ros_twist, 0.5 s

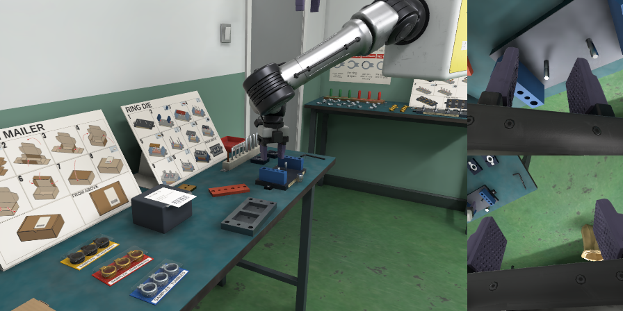R 598 -170 1393, 0 0 -100, 0 -100 0, 94. L 371 293 885, 0 1 -100, -46 -89 0, 52. Base. Camera -418 1217 1271, 69 -65 -31, -68 -73 0

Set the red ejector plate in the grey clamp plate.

right_twist: {linear: {x: 0.000, y: 0.000, z: 0.000}, angular: {x: 0.00, y: 0.00, z: 0.00}}
right_gripper: {position: 0.094}
left_twist: {linear: {x: 0.012, y: 0.193, z: -0.010}, angular: {x: -0.01, y: 0.01, z: -1.49}}
left_gripper: {position: 0.064}
cmd_vel: {linear: {x: 0.000, y: 0.000}, angular: {z: 0.000}}
